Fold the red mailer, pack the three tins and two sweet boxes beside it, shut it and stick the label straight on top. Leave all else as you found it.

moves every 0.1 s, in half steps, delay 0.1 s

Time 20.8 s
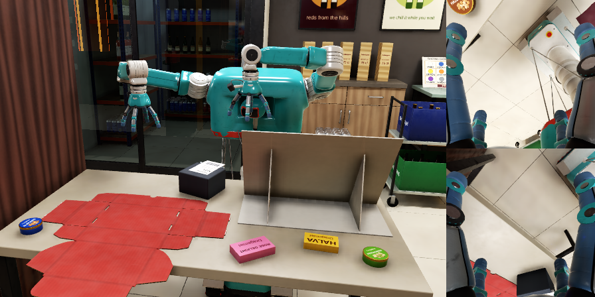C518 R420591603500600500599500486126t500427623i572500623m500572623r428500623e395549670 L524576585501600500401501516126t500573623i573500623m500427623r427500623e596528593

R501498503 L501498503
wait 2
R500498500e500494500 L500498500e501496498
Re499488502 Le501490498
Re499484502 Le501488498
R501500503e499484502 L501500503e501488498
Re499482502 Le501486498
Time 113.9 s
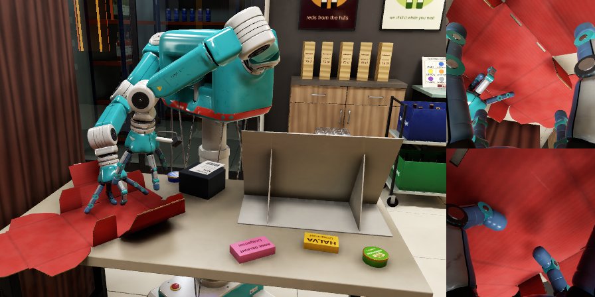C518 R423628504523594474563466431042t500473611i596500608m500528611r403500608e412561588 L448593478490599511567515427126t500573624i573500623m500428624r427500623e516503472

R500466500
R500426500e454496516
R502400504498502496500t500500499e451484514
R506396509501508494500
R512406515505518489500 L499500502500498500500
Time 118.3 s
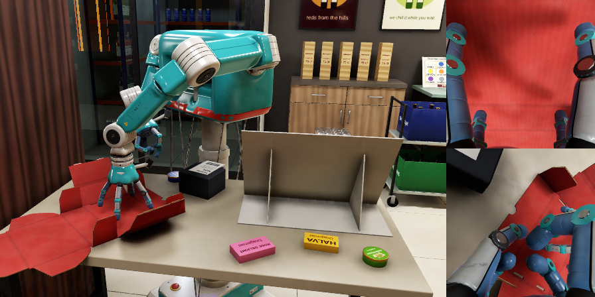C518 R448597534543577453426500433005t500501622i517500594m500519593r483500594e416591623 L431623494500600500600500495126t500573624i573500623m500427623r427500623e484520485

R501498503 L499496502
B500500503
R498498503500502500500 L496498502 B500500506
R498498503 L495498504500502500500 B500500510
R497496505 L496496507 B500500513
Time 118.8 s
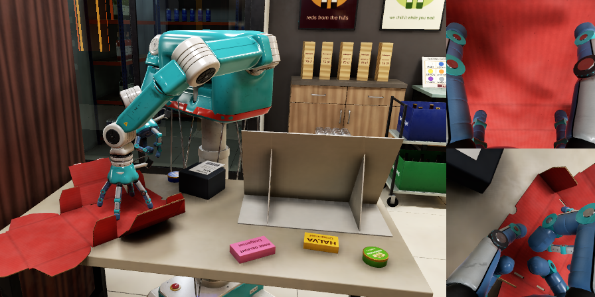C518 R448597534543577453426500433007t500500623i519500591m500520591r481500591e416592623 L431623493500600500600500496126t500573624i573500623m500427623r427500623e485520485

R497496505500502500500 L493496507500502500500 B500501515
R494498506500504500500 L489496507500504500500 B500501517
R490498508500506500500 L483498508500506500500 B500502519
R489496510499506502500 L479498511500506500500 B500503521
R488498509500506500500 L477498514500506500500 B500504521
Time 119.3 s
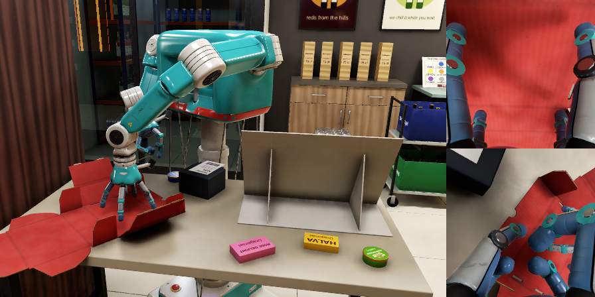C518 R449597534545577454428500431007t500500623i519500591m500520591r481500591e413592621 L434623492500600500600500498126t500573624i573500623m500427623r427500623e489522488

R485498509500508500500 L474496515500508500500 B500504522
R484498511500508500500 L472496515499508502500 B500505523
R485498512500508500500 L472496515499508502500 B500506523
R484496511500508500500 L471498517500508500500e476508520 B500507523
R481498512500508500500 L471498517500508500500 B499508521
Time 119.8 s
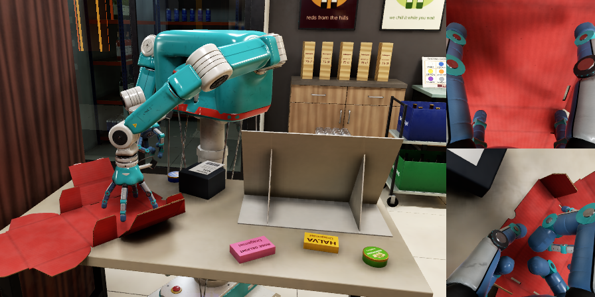C518 R450597533545577454429500430007t500500623i519500591m500520591r481500591e410593618 L435623492500600500600500499126t500573624i573500623m500427623r427500623e493525492

R482498514500510500500 L468496518500510500500 B498509520
R484496514499510502500 L470496519500510500500 B498510520
R488496511499508502500 L474498515500508500500 B498511519
R488498509500506500500 L476498511500506500500 B498512517
R485498509500506500500 L477498514499506502500 B498512515
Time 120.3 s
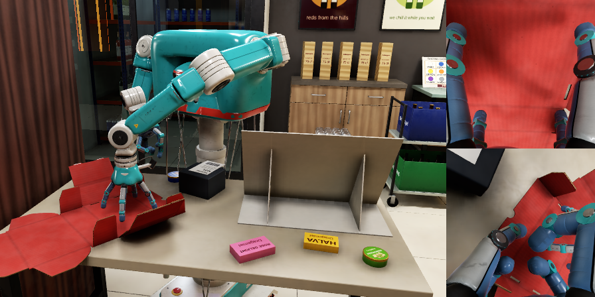C518 R450597533545577454428500430007t500500623i519500591m500520591r481500591e408595617 L434623491500600501600500498126t500573624i573500623m500427623r427500623e494528498

R488498511500506500500 L478496512499506502500 B497513512
R492498509500506500500 L481496512500506500500 B497514510
R493496507500506500500 L486496510498506499500 B497514510
R495496504 L489498507 B497515505
R495498504500502500500 L490496505500502500500
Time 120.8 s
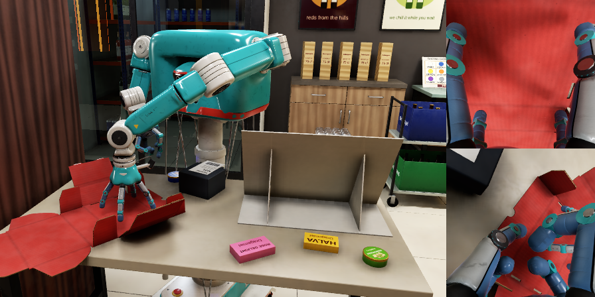C518 R449597533544577453427500431007t500500623i519500591m500520591r481500591e406595617 L433623492500600500600500497126t500573624i573500623m500427623r427500623e493530501

R497498505500502500500 L493496507500502500500
R497498505500502500500 L494498506500502500500
R496498502500502500500 L496498502
L499498502
hold
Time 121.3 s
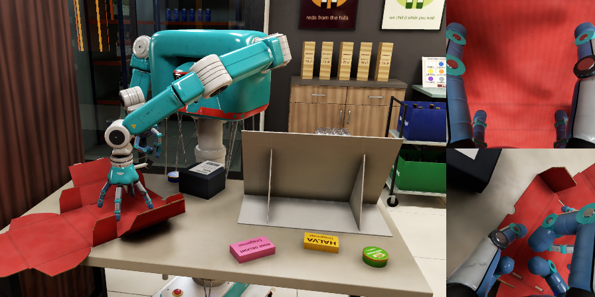C518 R448597534544577453426500432007t500500623i519500591m500520591r481500591e406595618 L431623493500600500600500496126t500573624i573500623m500427623r427500623e492531502

hold
R499528506 L501514506 B500500500
R497558512 L502530508
R497560512 L501534503
R500552512 L501526506499502502500
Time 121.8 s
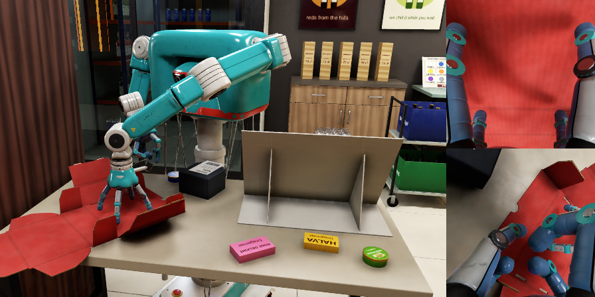C518 R446606534544577453426501432007t500500623i519500591m500520591r481500591e406597624 L431628493501600501600499496126t500573624i573500623m500427623r427500623e491535504

R499574506 L502524504
R494592499 L500522500
R491562492 L502522501t500498500i499500500
R487518487 Lm500501500
R484486483 Lt500497500
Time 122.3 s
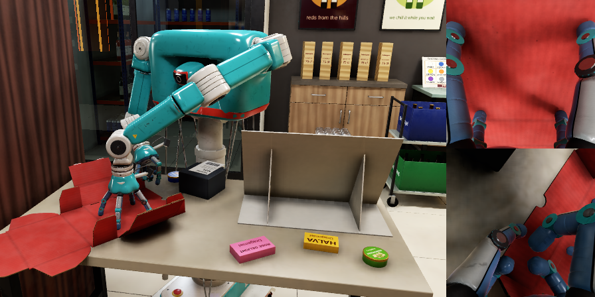C518 R446623535544576453426500432007t500500623i519500591m500520591r481500591e407598629 L431630494500600500600500495126t500575622i574500622m500427623r426500623e491538505

R483472485 Lt500496501i498500501m500501501r502500500
R480462478 Li497500501
R474458470
R467460463 Lt500495502i496500502m500502501r502500501
R461464457
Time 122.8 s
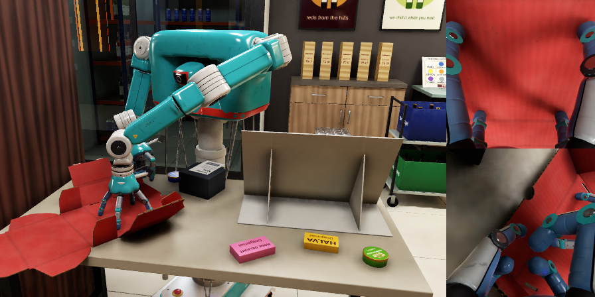C518 R441615530544576453426501433007t500500623i519500591m500520591r481500591e403596622 L431630493500600500600500496126t500575622i574500622m500426623r426500622e491538506

R457472452
R453484450 Lt500494503i496500502r503500502
R454496453
R455506458r499500501 Lm500503501
R463512465 Lt500493503i495500502
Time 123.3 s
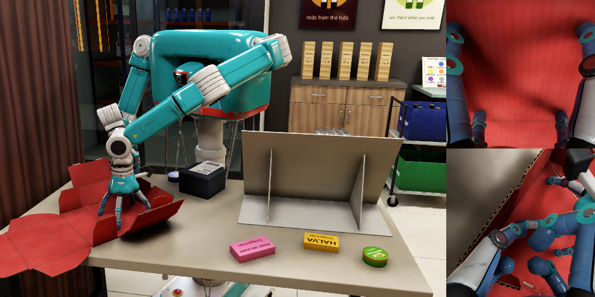C518 R430610518543577453426500433007t500500623i519500591m500520591r482500590e397591611 L431630493500600500600500496126t500574622i574500623m500426623r426500623e491538506

R470514472r498500501 Lr504500501
R482512484
Rr498500502 Lm500503501
Lt500492503i494500502r504500502
Rr498500502
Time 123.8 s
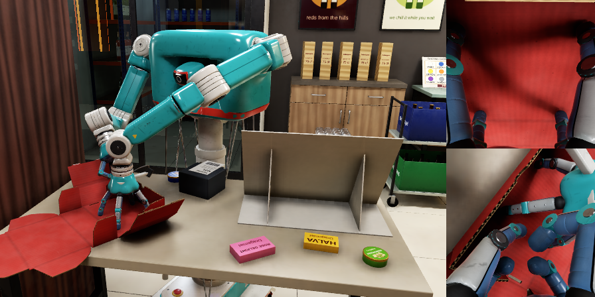C518 R425611513543577453426500433007t500500623i519500591m500520591r481500590e396589608 L431630493500600500600500496126t500574623i574500623m500426623r427500623e491538506

L504514505m500504501
L501478506500500500500i494500503
L500436504t500492503m500504502r505500502e508440476
L497408501t500499500i499500500m500500501r501500500
L504408505t500505498i503500499m500498500r498500499
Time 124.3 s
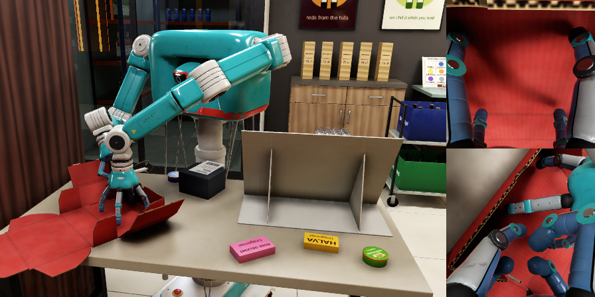C518 R425611513543577453426500433007t500500623i519500591m500520591r481500591e396589608 L431622494501600500600499496123t500566626i569500625m500430624r430500624e492528502

L524432522504500498500i504500498
L542458538509500494500t500504498m500499499
L548490544506500494500t500502499e519470484
L541520540
L525552525
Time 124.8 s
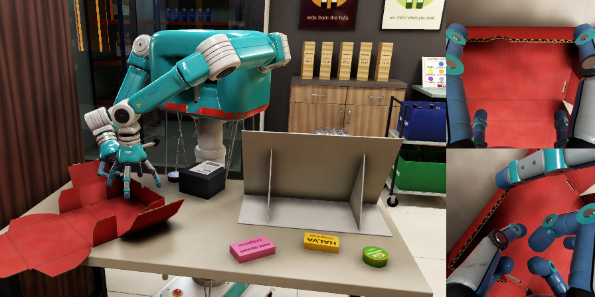C518 R425611513543577453426500432007t500500623i519500591m500520591r481500591e396589608 L439611502503600503600497496126t500572623i572500623m500428623r428500623e498517496

L509574508
L498576499
L493564493
L494552494e487546518
R499500502498502499500 L497538498e488530516
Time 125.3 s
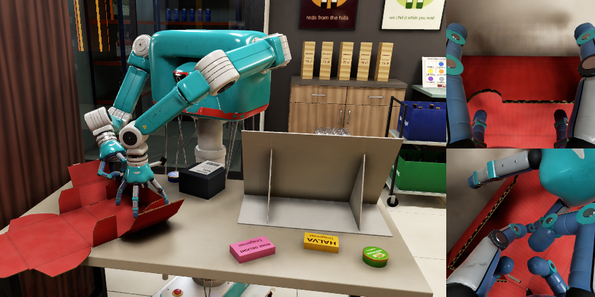C518 R425611513543577453426500432007t500500623i519500591m500520591r481500591e396589608 L440629503504600504600496496126t500573623i572500623m500428623r428500623e496531500

R495488497500506496500 L500524500
R485478486503514492500r500500501 L501522498502500497500
R467484470505528484500r501500500
R449496457508544479500r501500499 L503520499
R439504446511558474500 Lr502500501
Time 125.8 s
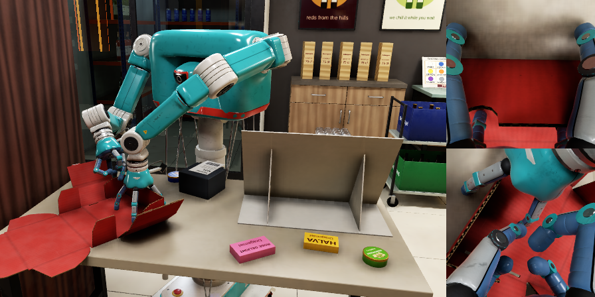C518 R420608509541575448417508446007t500500623i519500591m500520591r480500592e397589606 L440630503501600501600499497126t500573623i573500623m500427623r426500623e495531500

R433506442512566470500 Lm500500501
R431506441511568467500
R429506440513570468500
R433506442513566471500 Lr503500502
R436506444511562471500 Li500500501
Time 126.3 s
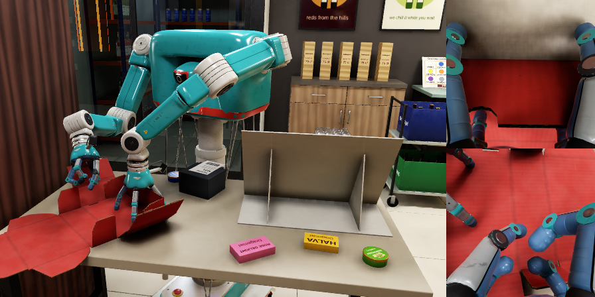C518 R401610493526572435408539505007t500500623i519500591m500520591r480500591e402585596 L440630503500600501600500496126t500573623i573500623m500427623r426500623e495530500

R443506451510556476500 Lt500500501
R454504460509544482500 Li499500501
R465502469506532487500 Lr504500501
R475502480504520490500 Lt500499500
R487500490500510496500 Li498500500
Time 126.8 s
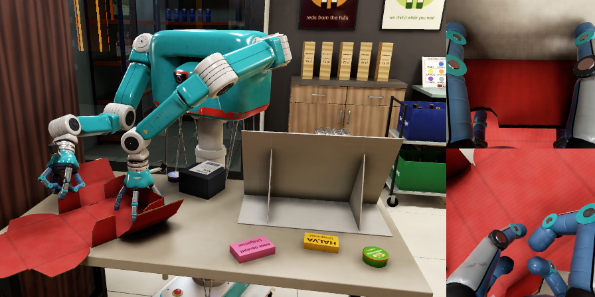C518 R389611482513573433428553544007t500500623i519500591m500520591r480500591e403578586 L440630503500600501600500496126t500573624i573500623m500427623r426500623e495530500

hold
hold
Lr505500502
hold
R498502496
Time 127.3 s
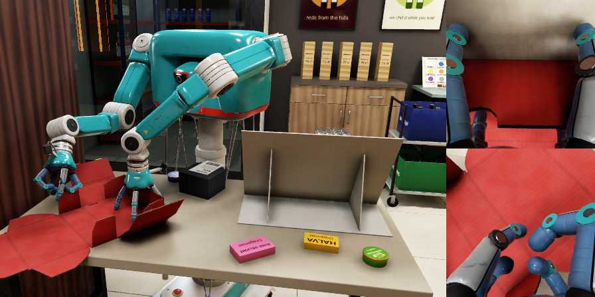C518 R388611482512573432430554546007t500500623i519500591m500520591r480500591e404579586 L440630503500600501600500496126t500572623i572500623m500427623r426500622e495530500

R496504495 Li501500500
hold
Lr506500503
Lm500500499
Lt500500499
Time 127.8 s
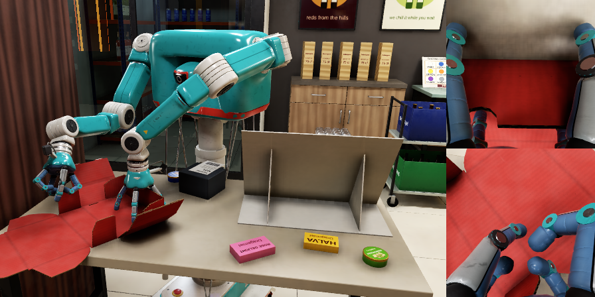C518 R388611481512573432430554546007t500500623i519500591m500520591r480500591e403578586 L440630503500600501600500496126t500572623i573500623m500427623r426500623e495530500

R498500496
R497500493 Lr507500502
R497508493504500498500
R498540496513500487500 Li499500500m500501501r507500503
R498574499521500478500
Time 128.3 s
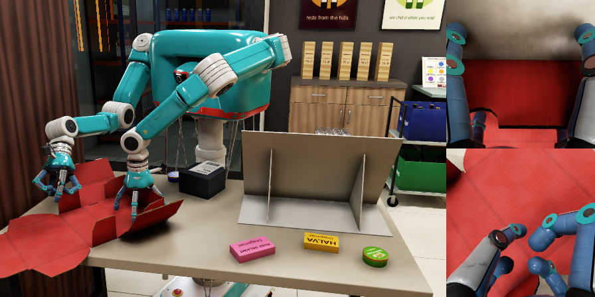C518 R387613480513574434431554547007t500500623i519500591m500520591r480500591e402576584 L440630503501600500600499496126t500572622i573500623m500427622r426500622e495530500

R503566502517500480500
R509530508 Lt500501501r508500503
R511500512500500500500 Lm500501502
R513482513496500507500
R519470514493500507500 Lt500499500r508500503
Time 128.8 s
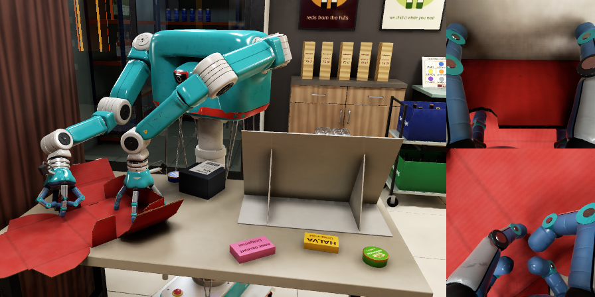C518 R389622483520578440436557552007t500500623i519500591m500520591r480500591e403575583 L440630503501600500600499496126t500574623i572500623m500427623r427500623e495530500

R528462520492498505500 Lt500499500
R538460526496494500500 Lm500502500
R547464534499490494500m500499500e515530533 Lr509500503
R554472543500482493500
R558482550501472494500
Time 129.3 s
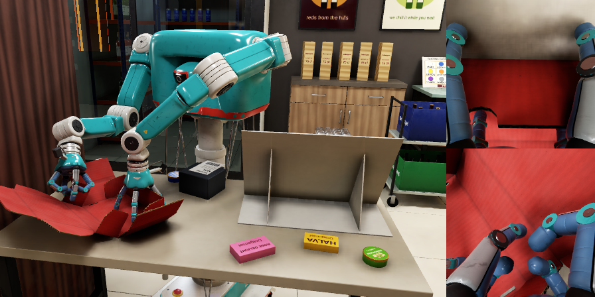C518 R398612489523575438431558544007t500500623i519500591m500520591r480500591e407584592 L440630503501600500600499496126t500573623i572500623m500426623r426500623e495530500

R561492554498460496500 L503512499
R557502556492450495500 L503502499t500499500m500503501
R551508558484442495500 L501496498
R542512557479440499500 L498494496i501500500m500503501r509500503
R529514544478456505500 L496496495
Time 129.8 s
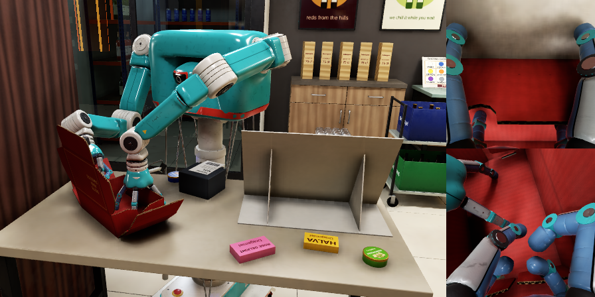C518 R413610504550570448421560505006t500500623i519500591m500519590r480500591e406589601 L440630502502600502600498496126t500572623i572500623m500427623r429500624e495530500

R514516523478480512500m500501501 Lr506500502
R505516508483496513500 Li499500501
R503516502 Lt500501500r505500502
R502516501500502500500 Li498500501r504500502
L498498499
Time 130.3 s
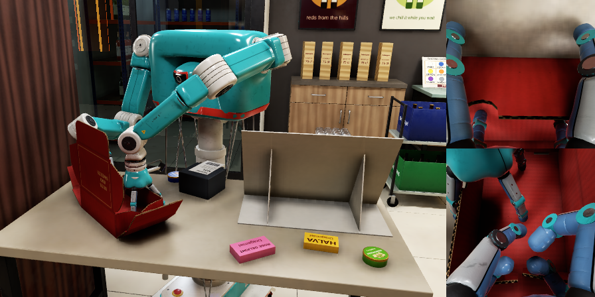C518 R416612508550567446416552486005t500500623i519500591m500518590r481500590e407592606 L440629502503600502600497496126t500573623i574500623m500428623r430500624e495531500

Li498500501r503500501
Rm500502502 Lm500501501
Li498500500r502500500
Rr500500501 L503482499r501500500
L511454502503500499500
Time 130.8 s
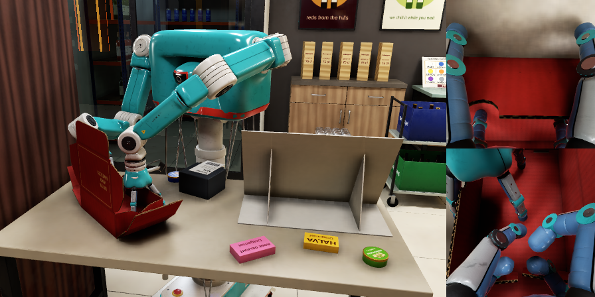C518 R416612508549568446415551487005t500500623i519500591m500518590r481500590e407592606 L440628502503600503600497496126t500573623i571500624m500428624r431500624e495530499

Rm500503502 L514430504503502499500i501500500m500499500r498500500
L510414504m500499499r497500499e515428483
L509428494t500491500i492500500m500507499r506500499e517440487
L515458476502500501500t500488500i488500500m500511499r510500499
L524480458505500503500t500489499m500510499r510500499
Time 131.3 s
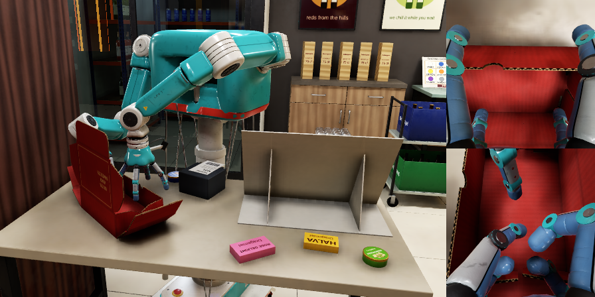C518 R416612508549568446415551487006t500500623i519500591m500519591r481500591e407592606 L443611500503600504600497495117t500565624i564500624m500435624r436500624e501516494

L528486447506500506500t500491499i491500499m500511499r510500499
Rr499500501 L530484436505500508500t500493500i490500500m500512500r511500500
L534482430505500508500t500494500i490500499m500505500r505500500
Rm500503502 L540478421505500508500t500495500i496500500m500506500r505500500
L543478419507500507500t500494500i496500500r504500500e554498482
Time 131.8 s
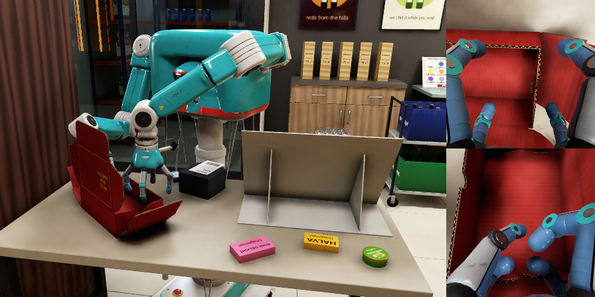C518 R416612508549568446415551487006t500500623i519500591m500519591r481500591e407592606 L452606482496600509600504495093t500554623i551500623m500447623r447500623e516516487

L543476416506500509500t500497501i489500500m500513500r513500500
L542476413506500509500t500501500i498500500m500502500r502500500
L544478414506500509500t500499500i495500500m500505500r505500500
Rr499500502 L543478416506500509500i504500500m500496500r496500500
L541480419506500509500
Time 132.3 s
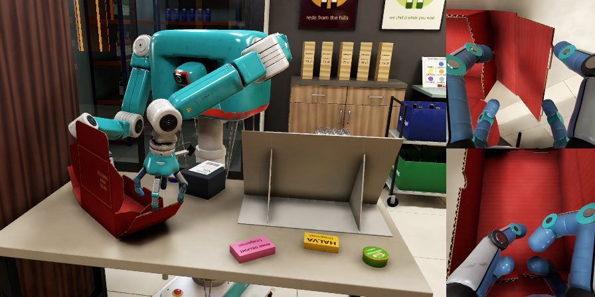C518 R416612508549568446415551487006t500500623i519500591m500519591r481500591e407592606 L464600459488598515599513496083t500551623i546500623m500454623r454500623e528519484

L538488427505500508500t500499500
Rr498500501 L530502441504500505500
Rm500503503 L521516454502500504500
L511536474502500504500
L501558494
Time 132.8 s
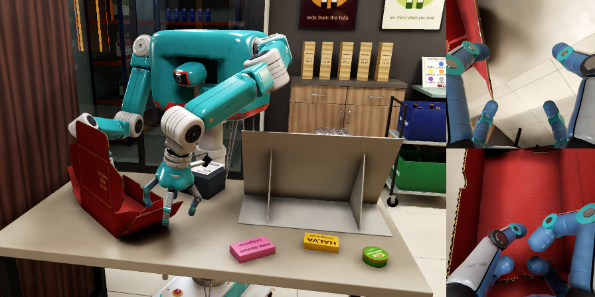C518 R416612508549568446415551487006t500500623i519500591m500519591r481500591e407592606 L472603445483597520598518496085t500550623i549500623m500451623r451500623e527528485

L491558506e474532512
Rm500503502 L485538512e483518508
L475504525e498492499
L460474546e510466492
L445456558
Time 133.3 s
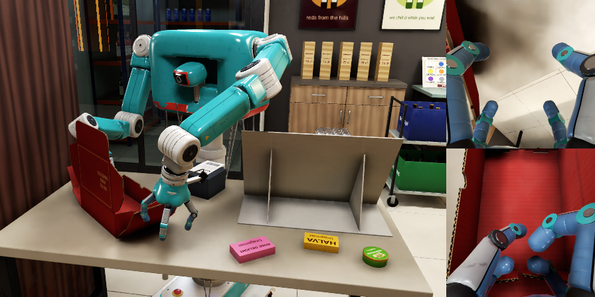C518 R416612508549568446415551487006t500500623i519500591m500519591r481500591e407592606 L466609451482596520598519496085t500550623i549500623m500451623r451500623e524529486

L437462567
Rr498500501 L439474568
L441486565
L444500560e466490509
L446512556
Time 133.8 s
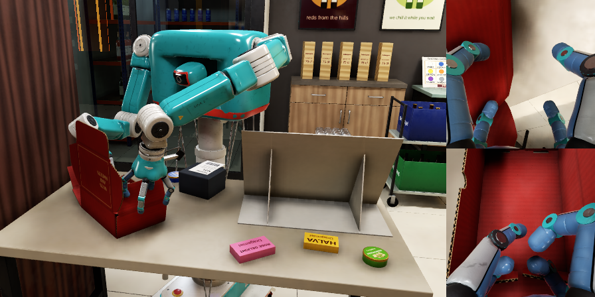C518 R416612508549568446415551487006t500500623i519500591m500519591r481500591e407592606 L450604469482597519598519496085t500550623i549500623m500451623r451500623e519522487

L455524550498498499500
L463534541498498496500
L476530527498500496500i504500500
L489516510
L500504500i504500500
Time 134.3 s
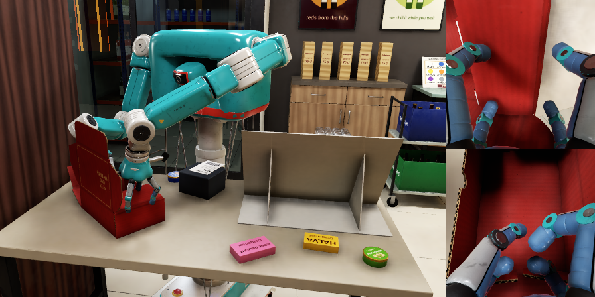C518 R416612508549568446415551487006t500500623i519500591m500519591r480500591e407592606 L442610477484597518599517497085t500550623i548500623m500451623r451500623e511526490

hold
Rm500503501 Li503500500
Rr499500500 L499504502498500499500
L494520506493500496500
Rm500502502 L490534508489500491500
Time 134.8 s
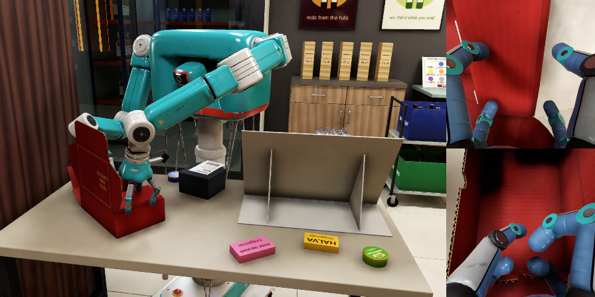C518 R416612508549568446415551487006t500500623i519500591m500519590r480500590e407592606 L441612478486598516599515496085t500550623i550500623m500451623r451500623e510526490

L494536506491500492500
L499532502i500500501m500501500
Rm500502503r499500501 L502526497497500498500t500493500i490500500m500510500r509500500
L503520495496500495500t500486499i478500498m500521498r520500498
Rr500500502 L502518497499500497500t500476496i465500492m500535492r534500492
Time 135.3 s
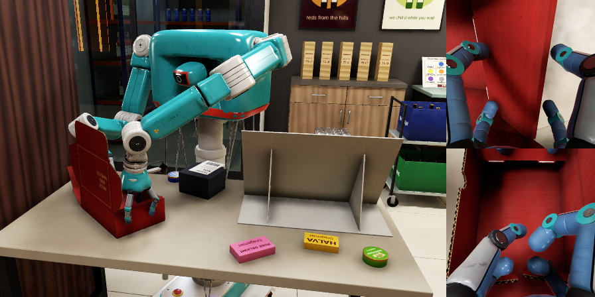C518 R416612508549568446415551487006t500500623i519500591m500519591r480500590e407592606 L441620478490599511599511496073t500543623i543500623m500457623r458500623e506531493

L503516495502500501500t500475493i465500488m500536488r534500488
L501514498503500502500t500505501i509500502m500492502r493500501
L498510503505500503500t500511503r487500503
L496508507504502505500t500515504i523500506m500473506r482500504
L499506497502500504500t500502501i505500501m500486502r493500502
